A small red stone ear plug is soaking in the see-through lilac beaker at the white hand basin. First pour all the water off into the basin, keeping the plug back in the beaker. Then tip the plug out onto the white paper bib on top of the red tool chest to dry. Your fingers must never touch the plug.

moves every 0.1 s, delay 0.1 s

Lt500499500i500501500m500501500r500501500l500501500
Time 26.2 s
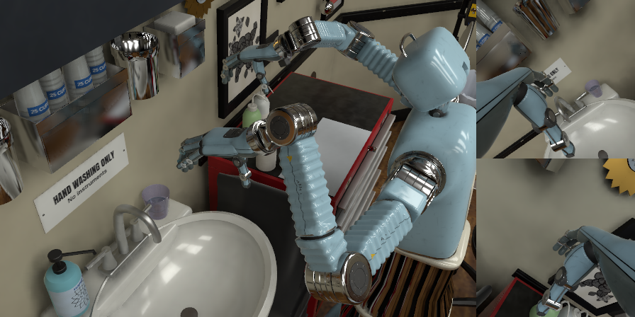C538 R510670550500600500412500548108t516523626i525655627m507655627r489656622l472656603e593651584 L494660438500600500588500452108t516477626i525345627m507345627r489344622l472344603e551673381

L500501501t500492502i500512500m500511500r500511500l500507503
L498503503501499501500t500491502l500508503
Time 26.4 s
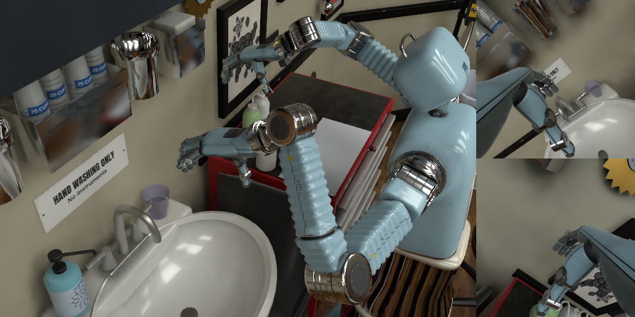C538 R510670550500600500412500548108t516523626i525655627m507655627r489656622l472656603e593651584 L494660438500600500588500452108t516476626i525346627m507345627r489345622l472345604e551673381

L494508507504497502500t500491501i500499500m500499500r500505500l500504502
L489515512507494502500t500494502i500503501m500503501r500503500l500502500
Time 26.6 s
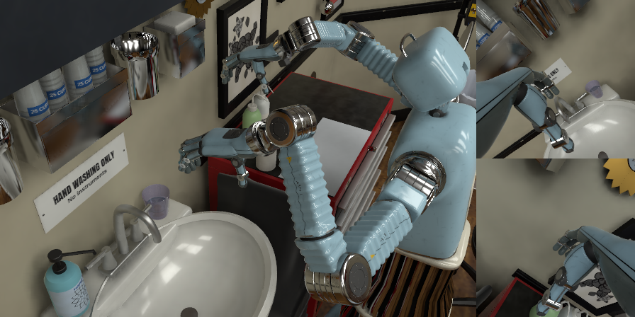C538 R510670550500600500412500548108t516523626i525655627m507655627r489656622l472656603e593651584 L493661439499600501588502453099t516470628i525356627m506355627r489354622l472352606e550674381

L484521517509492503500t500499500i500502500m500502500
L481526521511490504500t500499498i500504499m500504499r500502500
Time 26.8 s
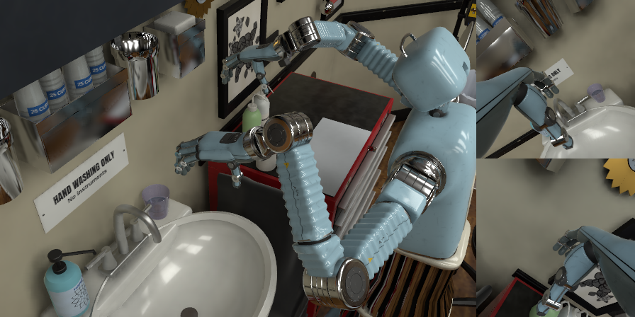C538 R510670550500600500412500548108t516523626i525655627m507655627r489656622l472656603e593651584 L490665443497600507591506458098t516467629i525353628m506352628r489354622l472352607e550678382

L481529523513489504500t500498499i500499500m500499500
L481530523514488504500t500492499i500503501m500501500
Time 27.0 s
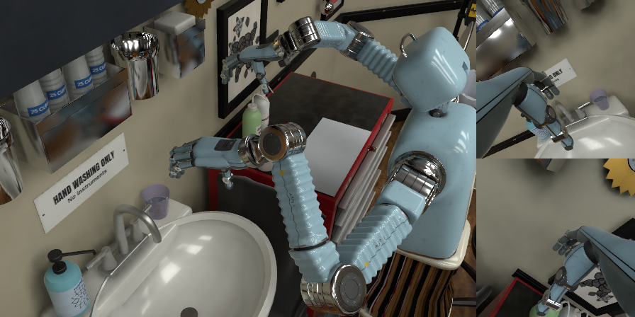C538 R510670550500600500412500548108t516523626i525655627m507655627r489656622l472656603e593651584 L486671448493599515593512466095t516466629i525356627m506355627r489355622l472353606e550683382

L482529521513487504500t500490500i500506502m500503501
L485528521512487504500
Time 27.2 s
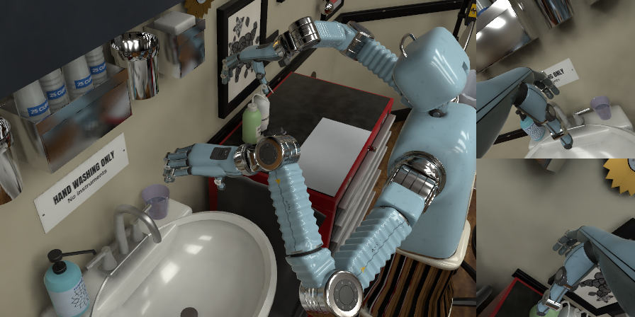C538 R510670550500600500412500548108t516523626i525655627m507655627r489656622l472656603e593651584 L481678453489596525596517477092t516464629i525357628m506355628r489355622l472353606e550690383

L488527520512487503500t500495500m500502500
L489526519512487503500t500508498i500496498m500499499
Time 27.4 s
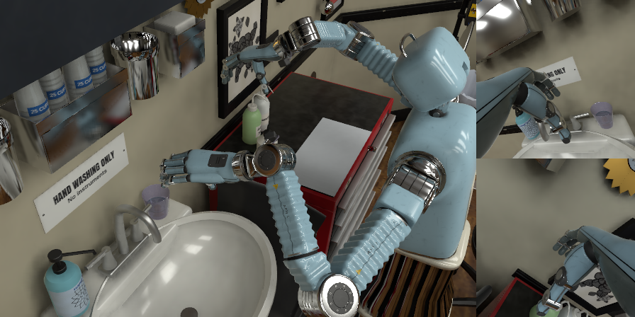C538 R510670550500600500412500548108t516523626i525655627m507655627r489656622l472656603e593651584 L478684458484593532597521488082t516457629i525361629m506357628r489355622l472353606e549695385

L491525518511486503500
L494524516511486502500
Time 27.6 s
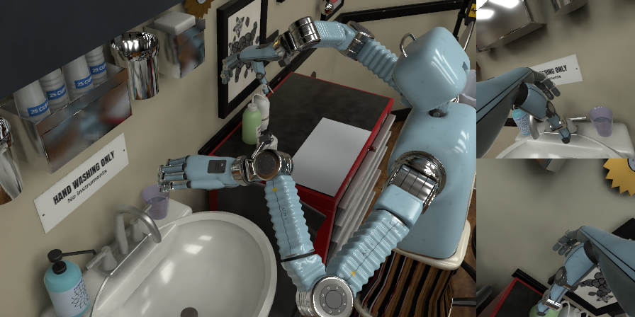C538 R510670550500600500412500548108t516523626i525655627m507655627r489656622l472656603e593651584 L475689462478590538597523501087t516461628i525359628m506357627r489355622l472353606e549701388

L495523515511485502500
R501499500 L496522515510485502500
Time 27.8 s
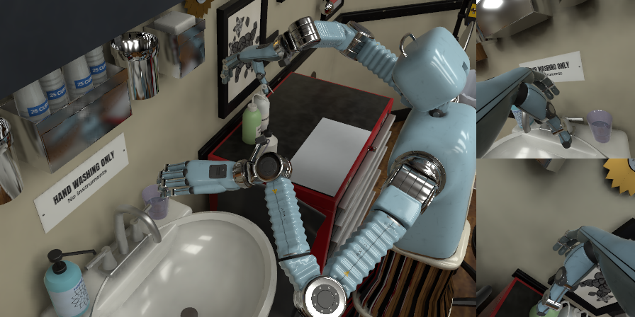C538 R510670550500600500412500548108t516523626i525655627m507655627r489656622l472656603e593651584 L473695466472586543596524514093t516465627i525356627m506356627r489355622l472353606e547706392

L498521514509485501500
L499521513509485501500
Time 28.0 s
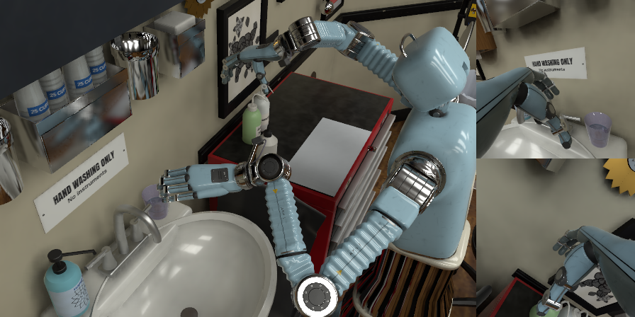C538 R510670550500600500412500548108t516523626i525655627m507655627r489656622l472656603e593651584 L472699469466582545593524527093t516466627i525356627m506356627r489355622l472353606e546712398

L500520513508485502500
L500520513508484502500
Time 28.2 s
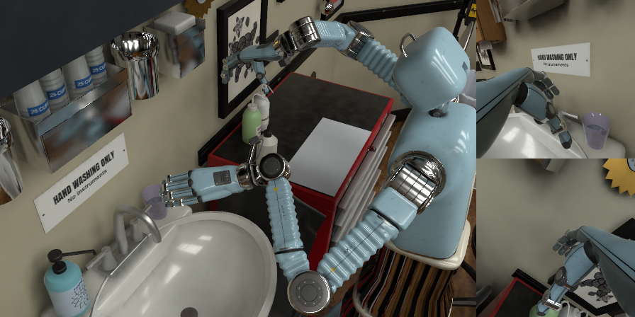C538 R510670550500600500412500548108t516523626i525655627m507655627r489656622l472656603e593651584 L472704472459579547589523539093t516466627i525356627m506356627r489355622l472353606e545717404

L500519512508484501500
L501519512508484501500
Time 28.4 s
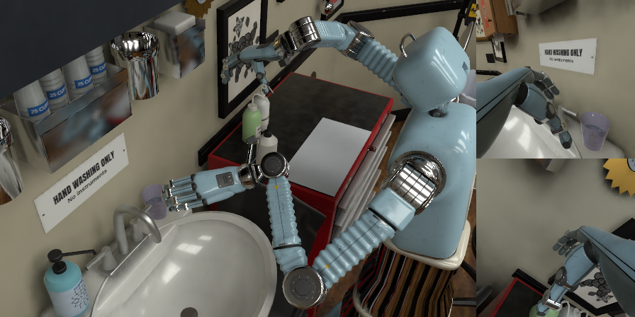C538 R510670550500600500412500548108t516523626i525655627m507655627r489656622l472656603e593651584 L471708475453575546583521552093t516466627i525356627m506356627r489355622l472353606e544722411

L501519512508484502500
L500518512508484502500
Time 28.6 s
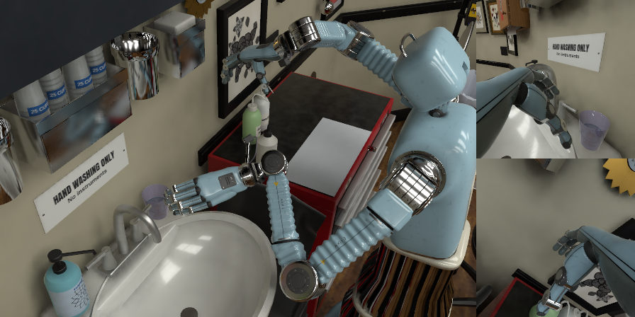C538 R510670550500600500412500548108t516523626i525655627m507655627r489656622l472656603e593651584 L471712478446571544576518563093t516466627i525356627m506356627r489355622l472353606e544726419

L500518511507484502500
L500517511507484502500e506514536
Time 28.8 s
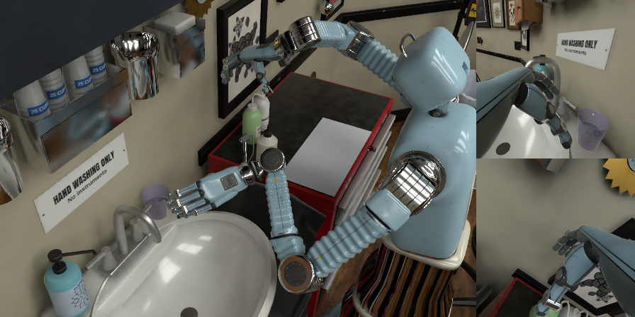C538 R510670550500600500412500548108t516523626i525655627m507655627r489656622l472656603e593651584 L471716480439568541567515573093t516466627i525356627m506356627r489355622l472353606e544730426

L499517512507484502500e512517543
L499517513507484502500e517517547
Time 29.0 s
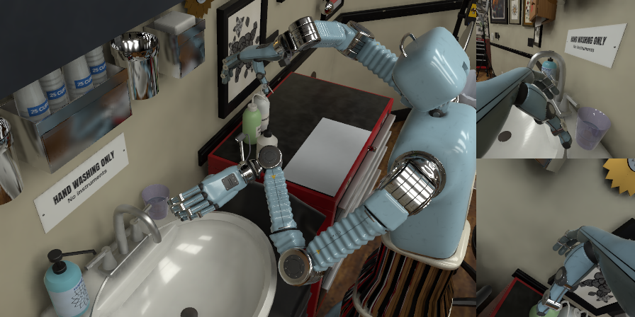C538 R510670550500600500412500548108t516523626i525655627m507655627r489656622l472656603e593651584 L470719482433565537557512582093t516466627i525356627m506356627r489355622l472353606e545733434

L498516512507484503500e517513546
L497517511507484503500e514507543
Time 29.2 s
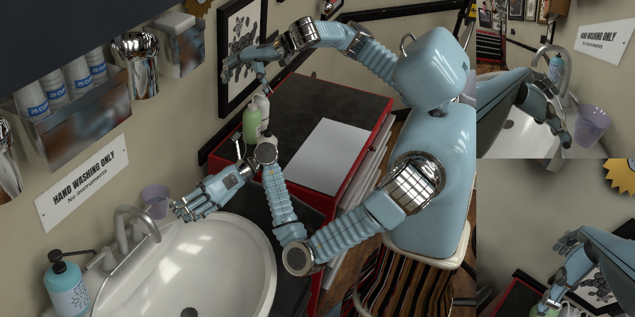C538 R510670550500600500412500548108t516523626i525655627m507655627r489656622l472656603e593651584 L470723485428562532546508588093t516466627i525356627m506356627r489355622l472353606e549737445

L497515511506486502500e512502538
L497512510505489502500e508498531
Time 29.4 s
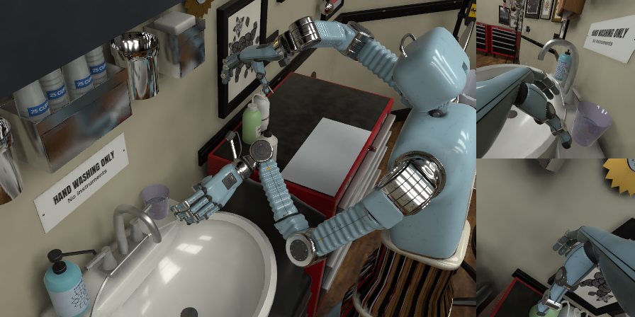C538 R510670550500600500412500548108t516523626i525655627m507655627r489656622l472656603e593651584 L469727487423559526535504594093t516466627i525356627m506356627r489355622l472353606e552738454

L498508507504492502500
L499505503502495501500
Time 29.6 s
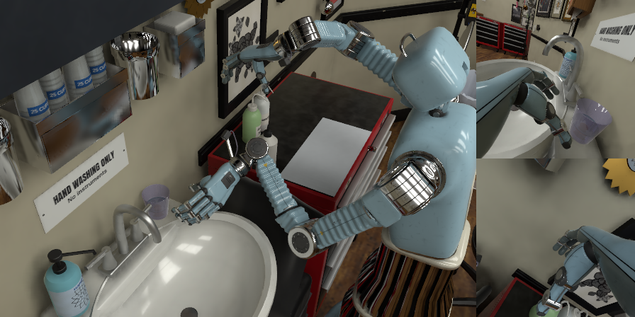C538 R510670550500600500412500548108t516523626i525655627m507655627r489656622l472656603e593651584 L468729489421557522527501596093t516466627i525356627m506356627r489355622l472353606e554738462

L499502501501498500500
hold
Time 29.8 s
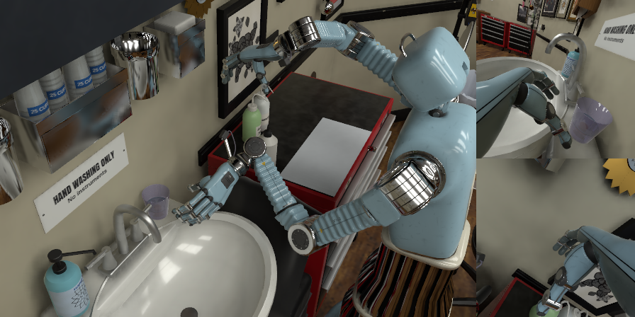C538 R510670550500600500412500548108t516523626i525655627m507655627r489656622l472656603e593651584 L468730489420556520524501597093t516466627i525356627m506356627r489355622l472353606e554737464

hold
L500500500500500500500
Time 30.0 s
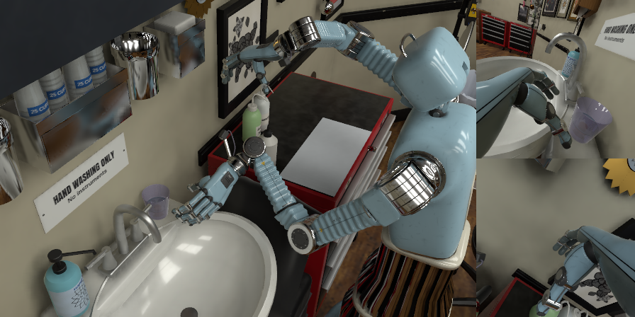C538 R510670550500600500412500548108t516523626i525655627m507655627r489656622l472656603e593651584 L468730490420556520524500597093t516466627i525356627m506356627r489355622l472353606e554737464

L498502500
L494503501
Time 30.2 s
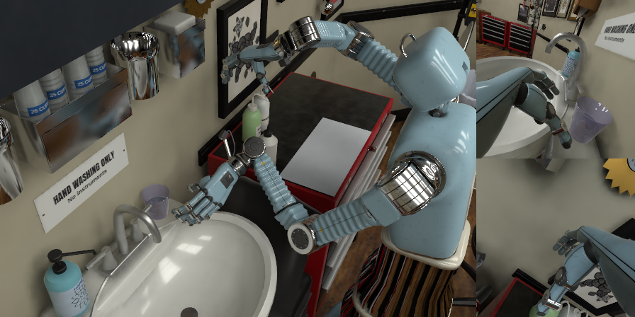C538 R510670550500600500412500548108t516523626i525655627m507655627r489656622l472656603e593651584 L467730490420556520524500597093t516466627i525356627m506356627r489355622l472353606e554737464

L486507503
L479511504
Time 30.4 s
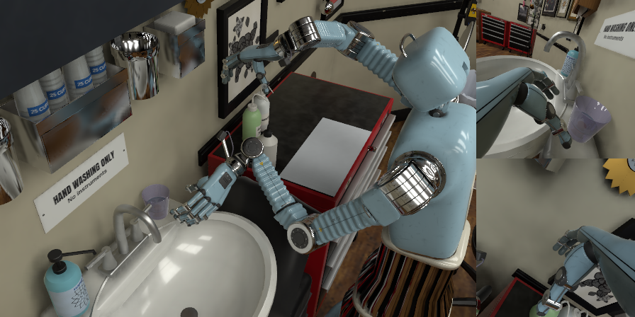C538 R510670550500600500412500548108t516523626i525655627m507655627r489656622l472656603e593651584 L465731490420556520524500597093t516466627i525356627m506356627r489355622l472353606e554737465

L476511505
L476510505
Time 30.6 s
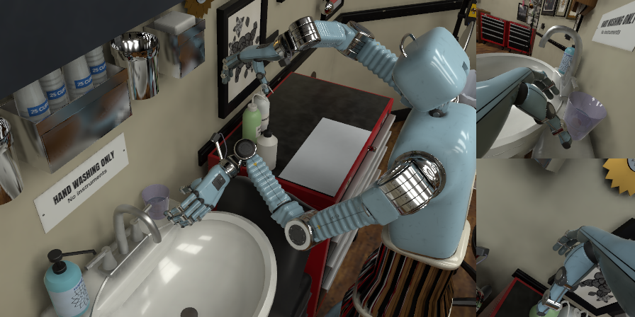C538 R510670550500600500412500548108t516523626i525655627m507655627r489656622l472656603e593651584 L460734491420556520524500597093t516466627i525356627m506356627r489355622l472353606e552735466

L478507505
L481505505
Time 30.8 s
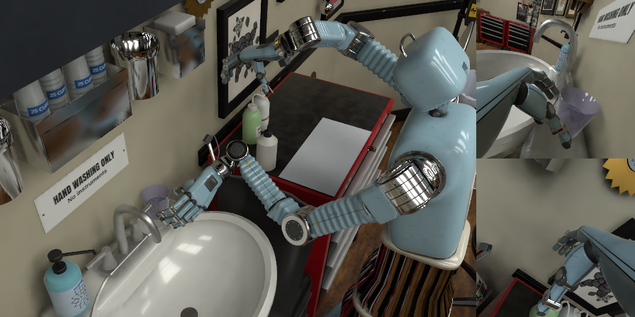C538 R510670550500600500412500548108t516523626i525655627m507655627r489656622l472656603e593651584 L455736492420556519524500597093t516466627i525356627m506356627r489355622l472353606e550732468

L484503504
L487501503
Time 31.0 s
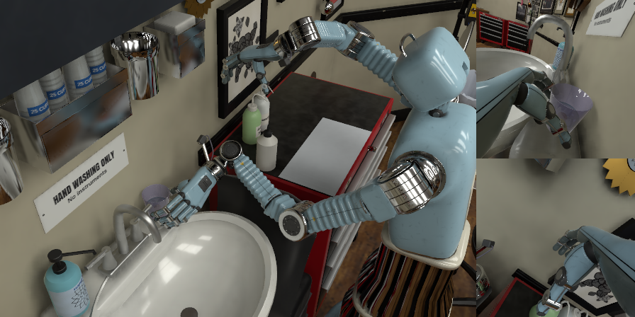C538 R510670550500600500412500548108t516523626i525655627m507655627r489656622l472656603e593651584 L451737493420556520524500597093t516466627i525356627m506356627r489355622l472353606e548730470

L492500502
L496500501
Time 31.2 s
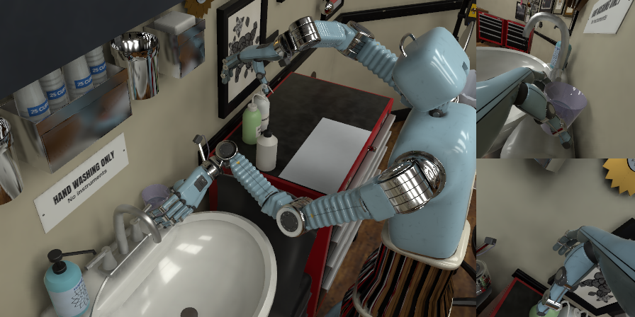C538 R510670550500600500412500548108t516523626i525655627m507655627r489656622l472656603e593651584 L448738494420556520524500597093t516466627i525356627m506356627r489355622l472353606e546727471

hold
hold
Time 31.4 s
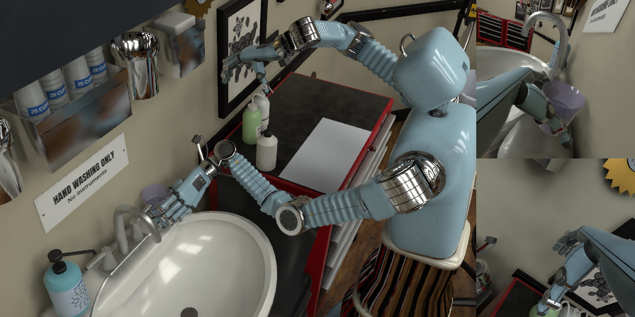C538 R510670550500600500412500548108t516523626i525655627m507655627r489656622l472656603e593651584 L447738494420556520524500597093t516466627i525356627m506356627r489355622l472353606e546727472

hold
L500500500
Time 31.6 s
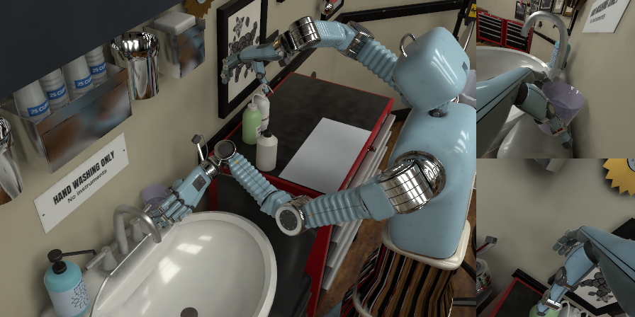C538 R510670550500600500412500548108t516523626i525655627m507655627r489656622l472656603e593651584 L447738494420556520524500597093t516466627i525356627m506356627r489355622l472353606e546727472

Lt500496500i500506500m500505500r500505500l500505500
hold
